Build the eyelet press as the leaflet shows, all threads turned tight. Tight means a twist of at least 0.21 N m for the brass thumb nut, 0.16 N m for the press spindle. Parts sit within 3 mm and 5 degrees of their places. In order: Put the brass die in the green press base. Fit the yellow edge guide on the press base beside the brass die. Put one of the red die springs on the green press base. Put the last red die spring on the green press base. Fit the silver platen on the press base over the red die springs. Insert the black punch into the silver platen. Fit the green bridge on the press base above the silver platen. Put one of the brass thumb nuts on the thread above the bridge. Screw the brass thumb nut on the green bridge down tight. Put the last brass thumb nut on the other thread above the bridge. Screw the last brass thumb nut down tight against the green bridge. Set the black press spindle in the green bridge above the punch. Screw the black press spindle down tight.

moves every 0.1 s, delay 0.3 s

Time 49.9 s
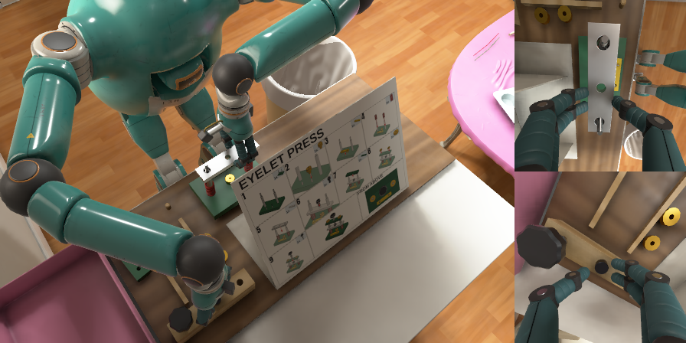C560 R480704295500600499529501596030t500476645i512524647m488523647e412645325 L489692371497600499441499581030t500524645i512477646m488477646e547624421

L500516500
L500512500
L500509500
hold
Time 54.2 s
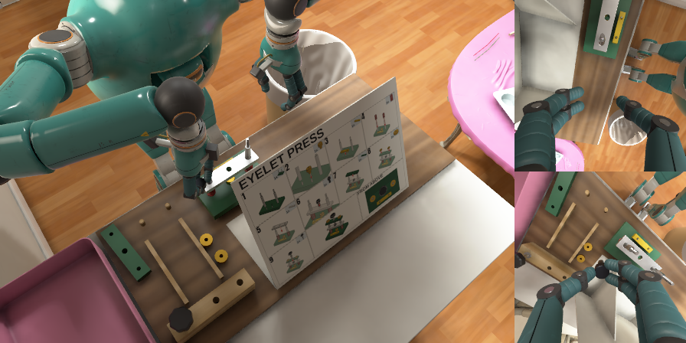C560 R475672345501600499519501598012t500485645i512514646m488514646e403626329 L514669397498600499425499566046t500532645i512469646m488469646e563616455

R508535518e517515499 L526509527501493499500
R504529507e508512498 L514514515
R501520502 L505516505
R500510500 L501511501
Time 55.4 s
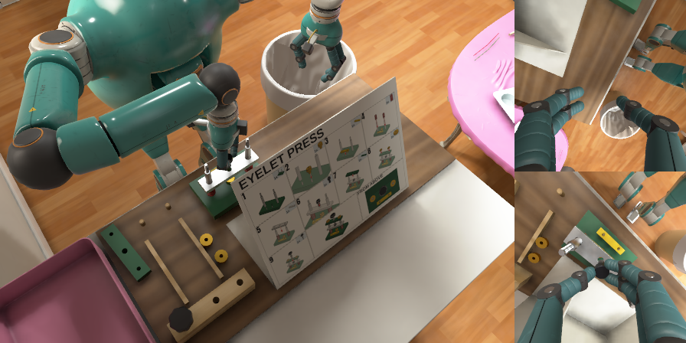C560 R486690367500600501514499599012t500485645i512514646m488514646e421631330 L535674418500600501415499553046t500532645i512469646m488469646e568624485

R500505500
R500505500
R500505500
R500505500
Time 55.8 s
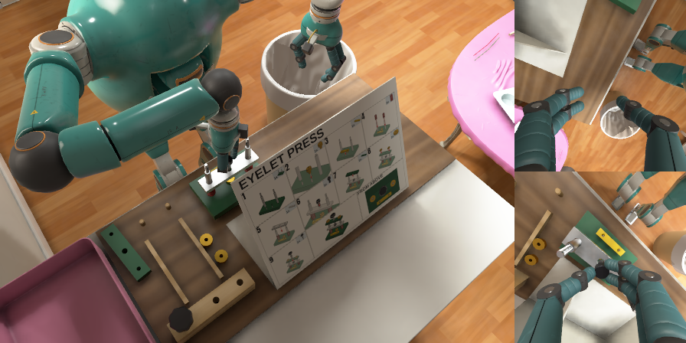C560 R486692367499600503514498599012t500485645i512514646m488514646e421633329 L535674418500600500415499553046t500532645i512469646m488469646e568623485

R500505500
R500505500
R500505500
R500505500
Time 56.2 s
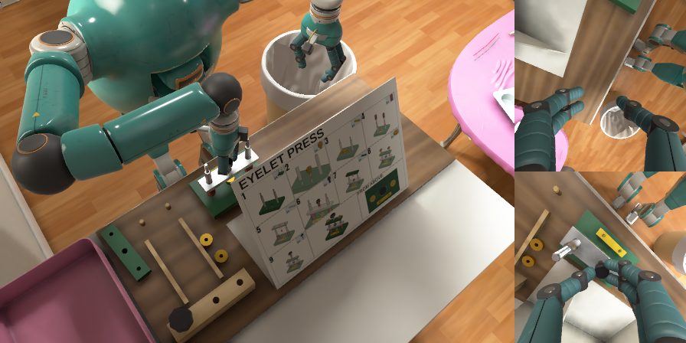C560 R486694367499600502514498599012t500485645i512514646m488514646e421634329 L535674418500600500415499553046t500532645i512469646m488469646e568623485

R500505500
R500505500
R500505500
R500505500
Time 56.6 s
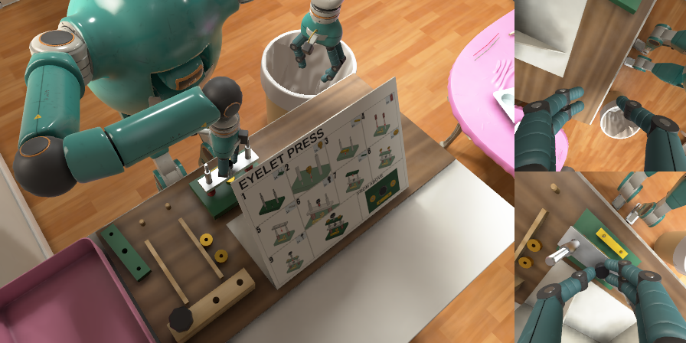C560 R486696367499600503514498599012t500485645i512514646m488514646e421636329 L535674418500600501415499553046t500532645i512469646m488469646e568623485

R500505500
R500504500
hold
hold
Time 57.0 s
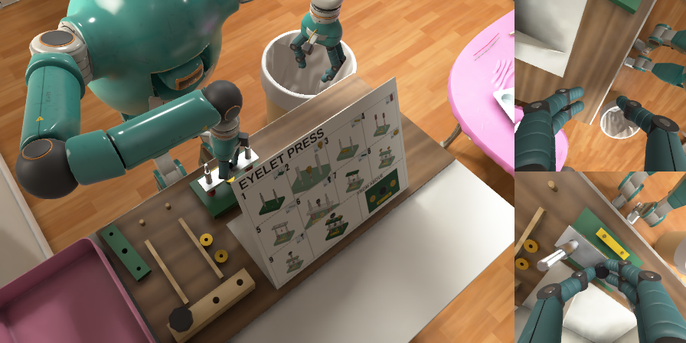C560 R486698367499600502514498599012t500485645i512514646m488514646e422637329 L535674418500600501415499553046t500532645i512469646m488469646e568623485

Rt500507498i500494498m500494498
R500500501t500500501i500499500m500499500
Rt500498500i500501500m500501500
R499499500t500498500i500503500m500503500
R499493499501498500500t500496499i500504499m500504499
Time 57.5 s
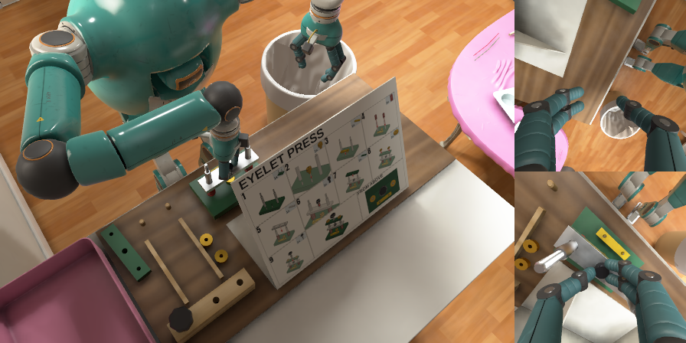C560 R486699367499600502514498599012t500485645i512514646m488514646e422637328 L535674418500600500415499553046t500532645i512469646m488469646e568623485

R500484499501496500500t500495500i500506500m500506500
R499473499500494500500t500495500i500505500
R497464498499491500500e494482503
R489456492499487499500m500501500e485478503
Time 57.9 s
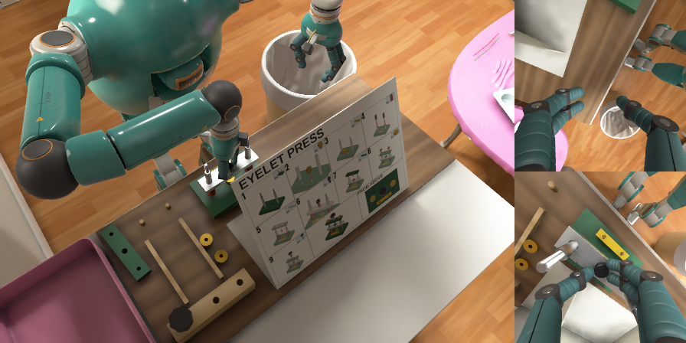C560 R485697367499600503512497599019t500482645i512518646m488518646e421636329 L535674418500600501415499553046t500532645i512469646m488469646e568623485

R480455484500483499500e474482500
R468465475500481500500e461491496
R458481468500480500500e452500495
R453497464499481500500e444506496
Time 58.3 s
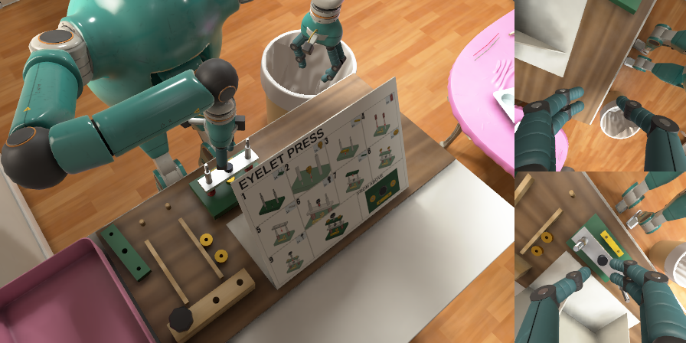C560 R482680364500600502496498600027t500477645i512522647m488522646e414628329 L535674418500600500415499553046t500532645i512469646m488469646e568623485

R452508464499483500500
R454518465500485500500
R457525467500486500500
R459531469499486500500
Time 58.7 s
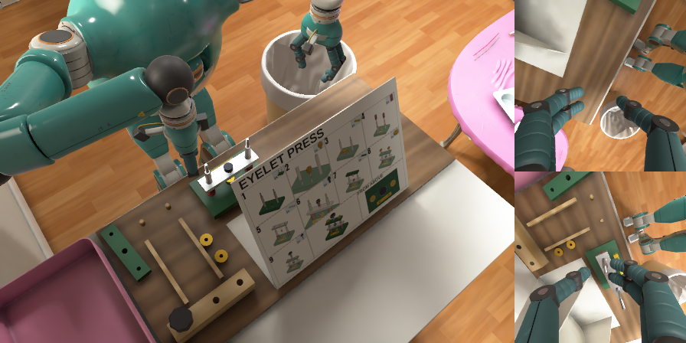C560 R463673350500600501467499594027t500477645i512522647m488521646e390630328 L535674418500600500415499553046t500532645i512469646m488469646e568623485

R461536470499486500500
R462538471499487500500
R465538473499488500500
R471535478499490500500
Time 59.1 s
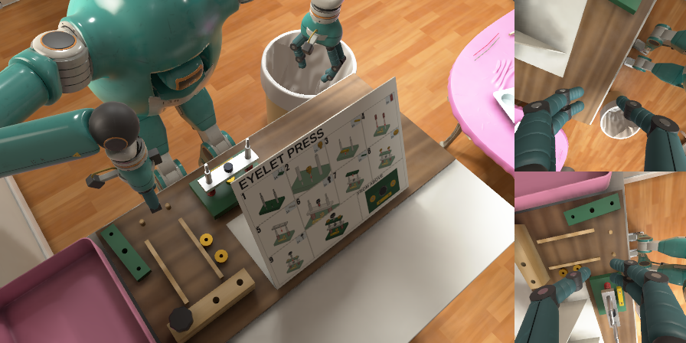C560 R446683338500600501450499587027t500477645i512522647m488521646e372635331 L535674418500600500415499553046t500532645i512469646m488469646e568623485

R478532483499492500500
R488527491
R495521497
R499511500
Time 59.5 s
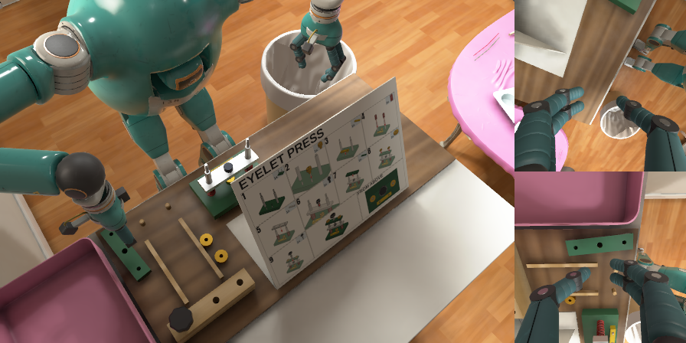C560 R430700327499600500435500576027t500477645i512522647m488521646e357637339 L535674418500600500415499553046t500532645i512469646m488469646e568623485

R500503500
hold
R501500500
Rt500499500m500501500
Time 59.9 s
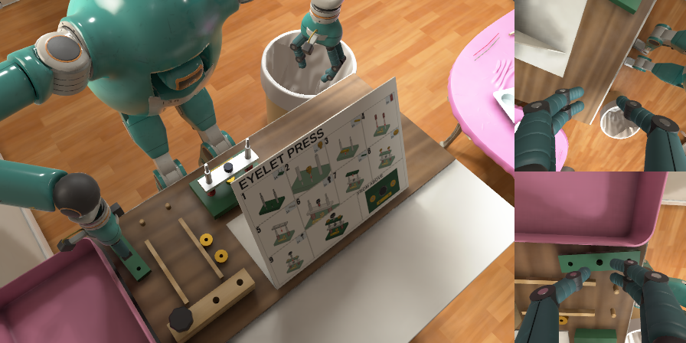C560 R427709324499600499433500574027t500477645i512522647m488521646e355639340 L535674418500600500415499553046t500532645i512469646m488469646e568623485

Rt500487503i500512503m500513503
Rt500460502i500536502m500536502
Rt500439492i500557495m500557495
Rt500438481i500565482m500565482
Rt500457479i500547481m500547481
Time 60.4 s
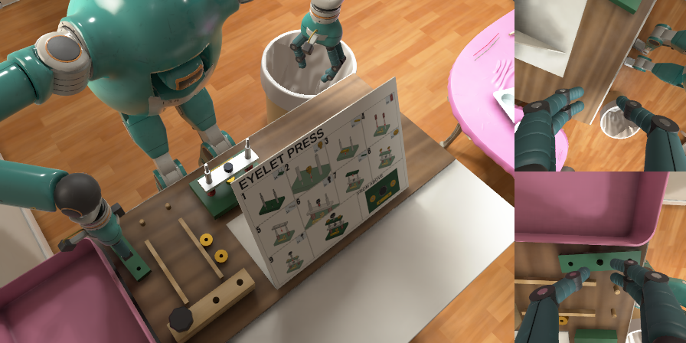C560 R427709324499600499433500574032t500475646i512524647m488524647e355639339 L535674418500600501415499553046t500532645i512469646m488469646e568623485

Rt500477484i500528483m500527483
Rt500493493m500511491
hold
Rt500495494
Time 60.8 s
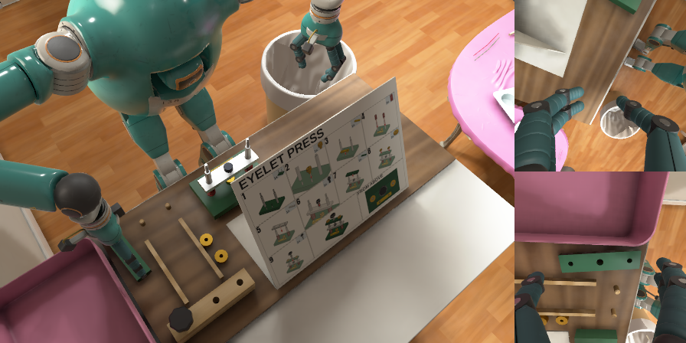C560 R427709324499600499433500574126t500407634i512591637m488591637e355639339 L535674418500600501415499553046t500532645i512469646m488469646e568623485

Rt500496497
R500501500
R500505500500499500500
R500510500
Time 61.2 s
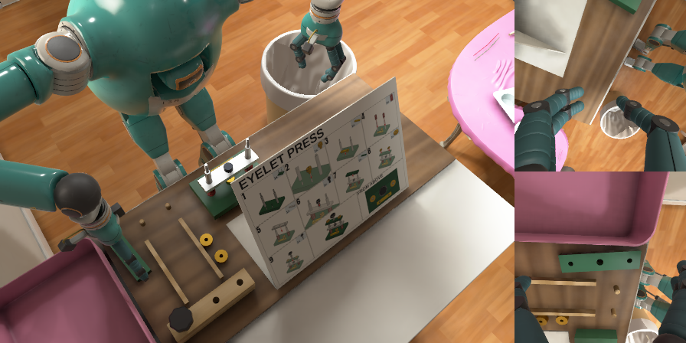C560 R427709324499600499433500574126t500401627i512602629m488600630e355639339 L535674418500600501415499553046t500532645i512469646m488469646e568623485

R500514500
R500516500
R500516500
R500514500e503501498
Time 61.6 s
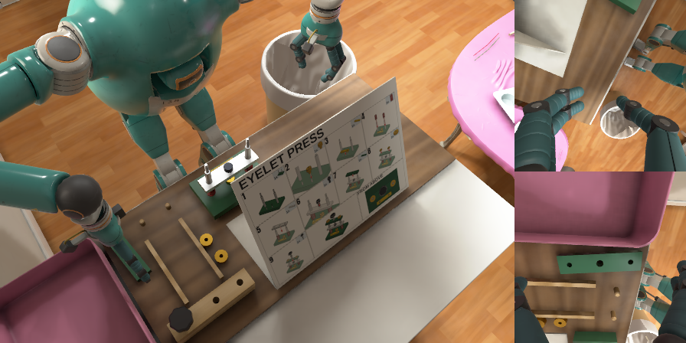C560 R427711324499600499432500573126t500398626i512602629m488600630e356639339 L535674418500600500415499553046t500532645i512469646m488469646e568623485

R500511500e501499499
R501507500
hold
R500501500
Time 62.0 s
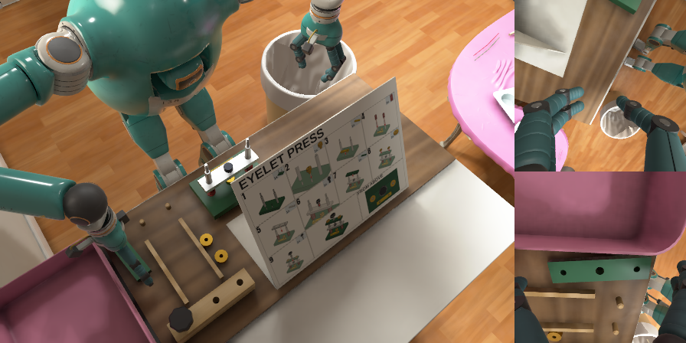C560 R427718324499600499432500573126t500398626i512602629m488600630e357641338 L535674418500600500415499553046t500532645i512469646m488469646e568623485

hold
hold
Rt500505503i500495503m500495503
Rt500512510i500487508m500487508
Rt500512510i500487509m500487509
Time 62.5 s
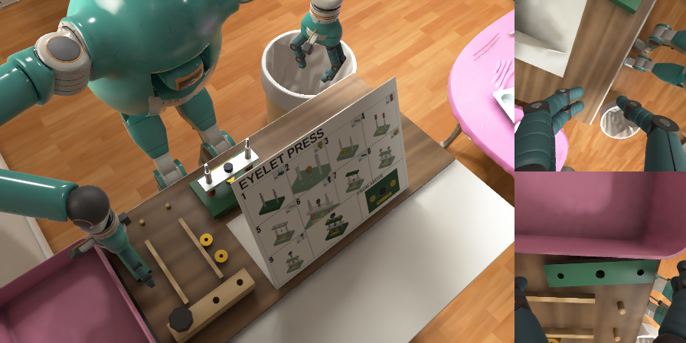C560 R427720324499600499432500573126t500398626i512602629m488600630e357641338 L535674418500600500415499553046t500532645i512469646m488469646e568624485

Rt500511509i500488508m500488508
Rt500512509i500490507m500489508
Rt500512508i500486509m500486508
Rt500512507i500487507m500486506
Rt500506503i500494503m500498501
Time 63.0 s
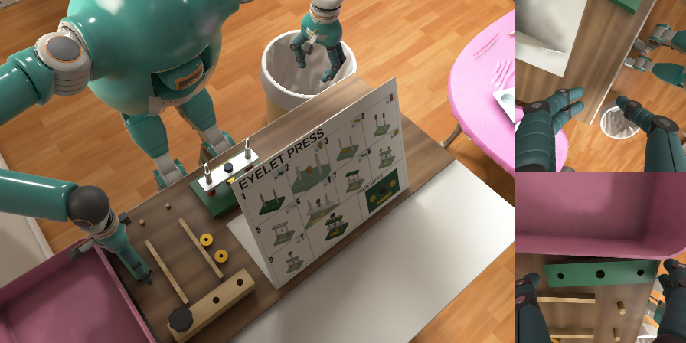C560 R427720324499600499432500573126t500410636i512589637m488588638e357641338 L535674418500600500415499553046t500532645i512469646m488469646e568624485

Rt500510504i500493502m500491503
Rt500522508i500485505m500482507
Rt500531509i500477507m500474508
hold
Rm500474508
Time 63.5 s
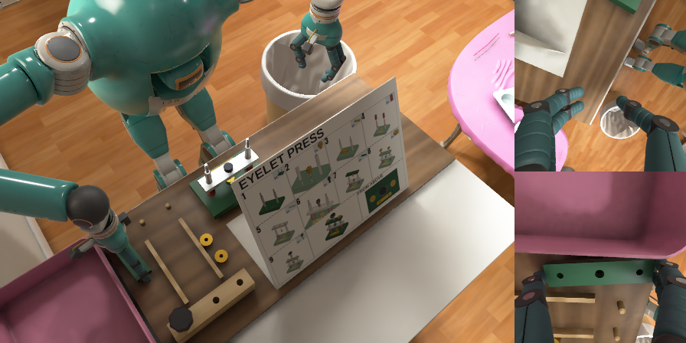C560 R427720324499600499432500573126t500417641i512581643m488581643e357641338 L535674418500600501415499553046t500532645i512469646m488469646e568624485

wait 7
R500497500
R500493500
R502486500
R504480501
R505482501500505500500
R505483501500512499500
